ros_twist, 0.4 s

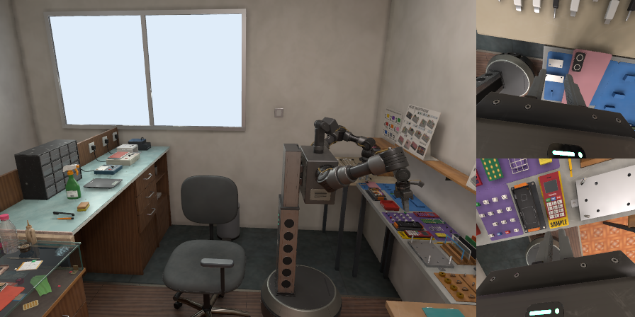R 476 -299 1014, 25 0 -97, 0 -100 0, 13. L 499 459 903, -4 3 -100, 99 -10 -4, 35. Base. Camera -318 -1877 1754, -7 96 -29, 100 7 0

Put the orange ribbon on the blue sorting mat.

right_twist: {linear: {x: 0.000, y: 0.000, z: 0.000}, angular: {x: 0.00, y: 0.00, z: 0.00}}
right_gripper: {position: 0.013}
left_twist: {linear: {x: 0.040, y: -0.195, z: 0.012}, angular: {x: 0.38, y: -0.21, z: -1.26}}
left_gripper: {position: 0.076}
cmd_vel: {linear: {x: 0.000, y: 0.000}, angular: {z: 0.000}}
